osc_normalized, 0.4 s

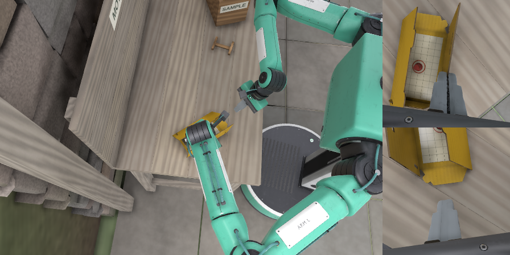R 433 29 93, 37 22 -90, 77 -61 17, 0. L 501 190 127, -15 -31 -94, -77 64 -9, 1. Base. Camera 491 543 1154, 8 -34 -94, -96 -29 2

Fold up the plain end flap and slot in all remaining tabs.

[0.005, -0.010, -0.145, 0.085, 0.151, -0.012, 1.00, 0.058, 0.026, 0.057, -0.051, 0.111, -0.005, 0.99, 0.000, 0.000, 0.000]
